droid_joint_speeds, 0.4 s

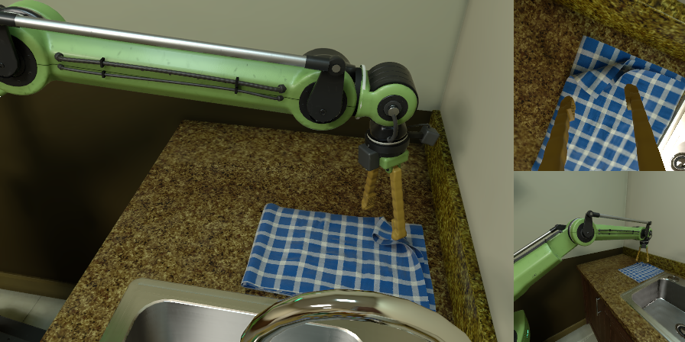R joints -12 61 95 2 82 -30, 1054 220 980, 12 6 -99, 66 -75 3, 77. Torso joints 219. Camera 1025 -463 1555, -24 77 -59, 95 30 0

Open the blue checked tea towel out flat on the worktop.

[-0.02, 0.06, 0.00, 0.01, -0.08, 0.52, 0.23, 0.000]
